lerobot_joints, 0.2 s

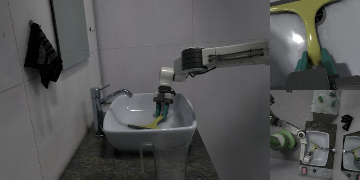R joints 54 87 112 79 99 88 23, 462 -584 47, 35 14 -93, 37 -93 0, 30. Torso joints 401. Camera 1248 265 505, -57 -78 -26, -79 61 -7
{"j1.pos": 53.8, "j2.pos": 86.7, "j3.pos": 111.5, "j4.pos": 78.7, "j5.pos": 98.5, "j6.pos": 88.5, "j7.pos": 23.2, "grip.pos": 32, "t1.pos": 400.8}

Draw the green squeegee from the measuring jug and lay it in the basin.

{"j1.pos": 53.8, "j2.pos": 86.4, "j3.pos": 111.6, "j4.pos": 78.5, "j5.pos": 98.7, "j6.pos": 88.0, "j7.pos": 23.2, "grip.pos": 55, "t1.pos": 400.9}
